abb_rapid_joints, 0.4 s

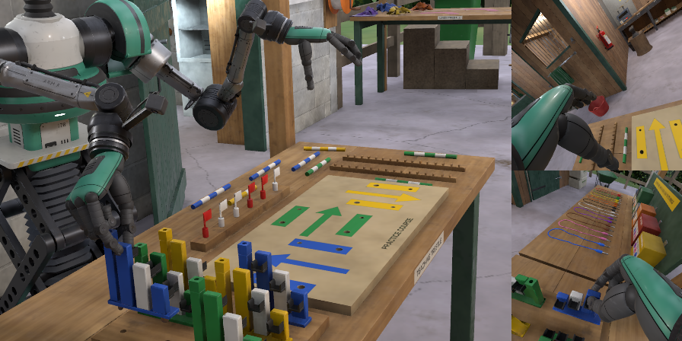R joints 108 26 -122 58 68 -70 126, 720 -307 967, 38 5 -92, 19 -98 3, 0, tips 15 36 123, 16 58 124, 7 44 66, -10 40 59, -21 40 53. L joints 39 31 -1 114 -2 -93 32, 571 399 1090, 36 23 -90, -74 -52 -43, 96, tips 15 12 123, 21 -106 124, 4 -106 125, -13 -107 122, -28 -104 102. Torso joints 256. Base. Camera 1493 -816 1345, -67 68 -30, 73 68 -6
T_ROB_R: MoveAbsJ [108.2,26.4,-121.5,58.0,67.6,-70.5,126.3], vmax, fine, tool0;
T_ROB_R: g_MoveTo 0.0;
T_ROB_R: Set_thumb [15.0,36.0,123.1];
T_ROB_R: Set_index [16.0,57.7,124.4];
T_ROB_R: Set_middle [6.6,44.0,66.4];
T_ROB_R: Set_ring [-9.6,40.2,58.6];
T_ROB_R: Set_little [-21.4,40.0,53.3];
T_ROB_L: MoveAbsJ [38.7,31.4,-1.1,114.4,-1.6,-93.0,32.4], vmax, fine, tool0;
T_ROB_L: g_MoveTo 96.0;
T_ROB_L: Set_thumb [15.0,12.0,123.1];
T_ROB_L: Set_index [21.1,-105.7,124.2];
T_ROB_L: Set_middle [4.0,-106.2,125.3];
T_ROB_L: Set_ring [-12.5,-106.9,121.5];
T_ROB_L: Set_little [-28.1,-104.4,102.2];
Set_torso [256.3];
Set_base [0.0,0.0,0.0];

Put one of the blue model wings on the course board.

T_ROB_R: MoveAbsJ [116.6,24.7,-118.8,61.3,71.5,-79.5,123.7], vmax, fine, tool0;
T_ROB_R: Set_thumb [17.6,56.7,115.2];
T_ROB_R: Set_index [19.8,37.7,115.8];
T_ROB_R: Set_middle [6.6,45.0,63.0];
T_ROB_R: Set_ring [-9.7,41.2,57.0];
T_ROB_R: Set_little [-21.3,40.9,51.7];
T_ROB_L: MoveAbsJ [38.8,31.4,-1.1,114.4,-1.5,-93.0,32.4], vmax, fine, tool0;
Set_base [-0.1,-0.1,0.0];
